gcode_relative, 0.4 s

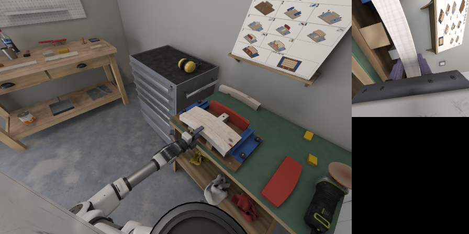R 728 82 92, 89 -46 1, -1 -1 100, 37. Base. Head 22 45. Camera 246 30 663, 66 27 -71, 37 -93 0

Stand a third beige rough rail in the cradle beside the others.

G91 G1 X8.2 Y-4.5 Z-0.4 A0.0 B0.0 C0.0 S28.0
